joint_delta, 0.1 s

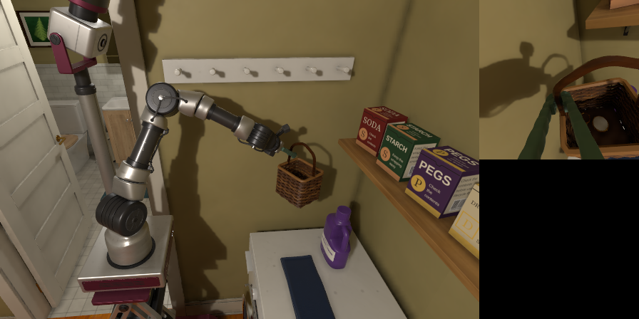R joints 123 -32 120 101 94 46 -86, 677 255 495, 62 52 -59, 58 -81 -10, 6. Torso joints 369. Camera 371 -710 1048, 8 86 -51, 100 -9 0

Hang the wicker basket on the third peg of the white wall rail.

R531550505502406613452494
